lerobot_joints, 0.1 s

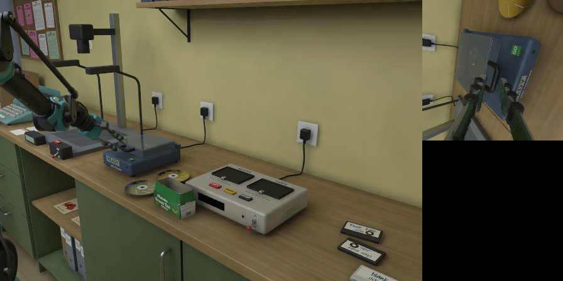R joints -89 20 124 -39 58 -35, 354 676 110, 54 52 -66, -45 -48 -75, 24. Camera 674 -673 555, 2 95 -30, 100 -2 0
{"j1.pos": -89.4, "j2.pos": 19.9, "j3.pos": 123.6, "j4.pos": -38.9, "j5.pos": 57.9, "j6.pos": -34.8, "grip.pos": 21}

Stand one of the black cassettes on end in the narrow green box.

{"j1.pos": -89.1, "j2.pos": 15.9, "j3.pos": 119.7, "j4.pos": -39.6, "j5.pos": 60.0, "j6.pos": -37.6, "grip.pos": 31}
